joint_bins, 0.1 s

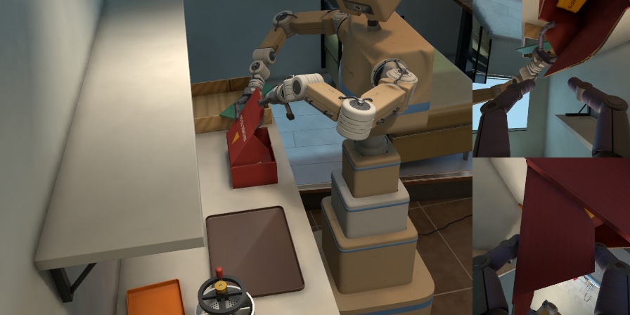R joints 77 50 -100 105 -11 4 -61, 465 -95 971, 36 81 -46, -80 2 -60, 72, tips 0 -44 146, 0 44 146. L joints 103 51 -89 122 -36 11 14, 392 66 1140, 21 -82 -54, 95 30 -10, 43, tips 0 30 146, 0 -29 147. Torso joints 524. Base. Camera 623 1707 2049, -5 -82 -57, -99 12 -9

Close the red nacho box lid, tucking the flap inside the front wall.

128 128 128 128 128 128 128 115 128 128 128 128 128 128 128 110 125 118 131 122 147 87 128 128 128 128 128 128 128 128 128 128
